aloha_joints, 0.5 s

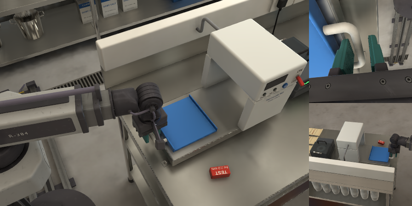R joints 16 22 11 0 -90 -106, 468 -119 71, 0 0 -100, -100 0 0, 28. Torso joints 634. Camera 246 -565 838, 30 56 -77, 88 -47 0
[0.277, 0.022, 0.011, 0.000, -1.568, -1.846, 0.29, 0.634]

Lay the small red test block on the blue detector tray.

[0.277, 0.022, 0.011, 0.000, -1.568, -1.846, 0.29, 0.661]
